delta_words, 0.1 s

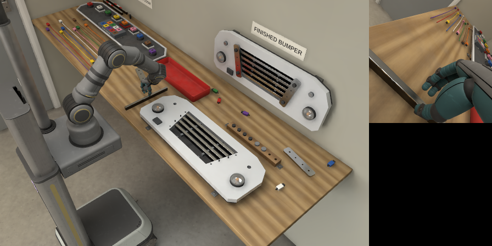R -197 1112 1351, 0 100 0, -63 0 78, 23, tips 12 22 105, 20 57 105, 5 57 105. Base. Camera 1162, 0 70 71, 100 0 0

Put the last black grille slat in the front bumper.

R left 3 down 26 away 5 tipaway 0 open 1t500500500i500500500m500499500 B500500500
